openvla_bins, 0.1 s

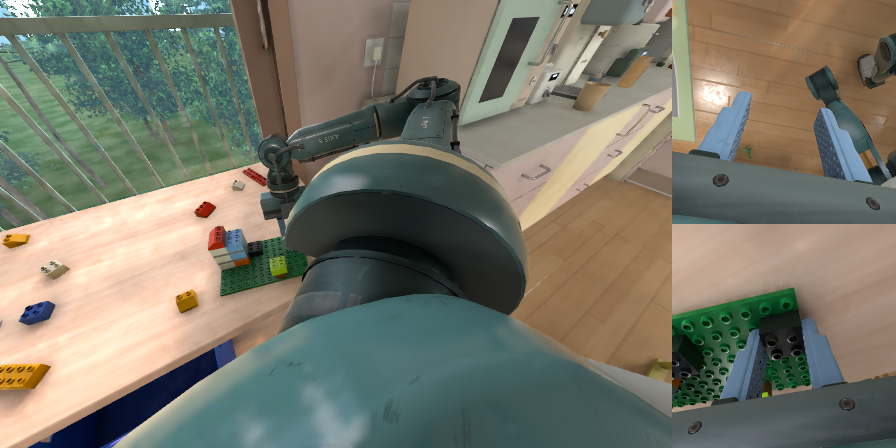R -103 33 556, 8 86 51, 95 -21 21, 30. L -404 254 56, 0 71 70, 87 -35 36, 54. Base. Head -71 45. Camera 440, 0 -71 -70

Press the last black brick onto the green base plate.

128 127 127 128 128 128 105 128 128 128 128 128 128 126 128 128 128 128 128
